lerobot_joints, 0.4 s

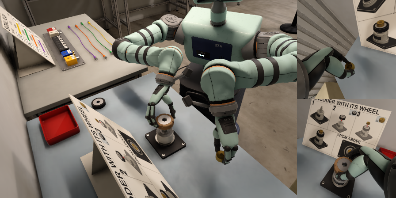R joints 102 38 -60 98 79 -103 148, 628 34 108, 23 49 -84, 90 -43 0, 53, tips 13 8 105, 17 73 105, 3 74 105. L joints 121 57 -88 77 110 -114 128, 682 237 132, 0 0 -100, -68 -74 0, 13, tips 13 -21 104, 12 -56 106, 6 -37 53. Torso joints 118. Base. Camera 1042 286 619, -61 -45 -65, -55 83 -6
{"right_j1.pos": 102.4, "right_j2.pos": 38.2, "right_j3.pos": -59.8, "right_j4.pos": 98.0, "right_j5.pos": 79.5, "right_j6.pos": -103.1, "right_j7.pos": 147.5, "right_grip.pos": 66, "right_thumb_x.pos": 12.9, "right_thumb_y.pos": 7.7, "right_thumb_z.pos": 104.6, "right_index_x.pos": 17.5, "right_index_y.pos": 72.9, "right_index_z.pos": 105.5, "right_middle_x.pos": 2.8, "right_middle_y.pos": 73.5, "right_middle_z.pos": 105.4, "left_j1.pos": 121.3, "left_j2.pos": 57.0, "left_j3.pos": -87.5, "left_j4.pos": 76.7, "left_j5.pos": 110.5, "left_j6.pos": -114.0, "left_j7.pos": 128.2, "left_grip.pos": 16, "left_thumb_x.pos": 12.8, "left_thumb_y.pos": -21.2, "left_thumb_z.pos": 104.0, "left_index_x.pos": 12.3, "left_index_y.pos": -56.3, "left_index_z.pos": 105.5, "left_middle_x.pos": 5.8, "left_middle_y.pos": -37.5, "left_middle_z.pos": 53.0, "t1.pos": 118.4, "forward.pos": 0.0, "left.pos": 0.0, "turn_left.pos": 0.0}

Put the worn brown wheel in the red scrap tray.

{"right_j1.pos": 103.1, "right_j2.pos": 45.4, "right_j3.pos": -59.3, "right_j4.pos": 104.6, "right_j5.pos": 85.0, "right_j6.pos": -109.3, "right_j7.pos": 155.3, "right_grip.pos": 47, "right_thumb_x.pos": 14.0, "right_thumb_y.pos": 28.3, "right_thumb_z.pos": 101.7, "right_index_x.pos": 16.9, "right_index_y.pos": 58.5, "right_index_z.pos": 104.4, "right_middle_x.pos": 3.2, "right_middle_y.pos": 65.3, "right_middle_z.pos": 104.4, "left_j1.pos": 121.3, "left_j2.pos": 56.9, "left_j3.pos": -87.5, "left_j4.pos": 76.7, "left_j5.pos": 110.5, "left_j6.pos": -114.1, "left_j7.pos": 128.2, "left_grip.pos": 0, "left_thumb_x.pos": 13.7, "left_thumb_y.pos": -35.7, "left_thumb_z.pos": 100.0, "left_index_x.pos": 14.3, "left_index_y.pos": -42.4, "left_index_z.pos": 101.6, "left_middle_x.pos": 5.8, "left_middle_y.pos": -37.5, "left_middle_z.pos": 53.0, "t1.pos": 118.5, "forward.pos": 0.0, "left.pos": 0.0, "turn_left.pos": 0.0}
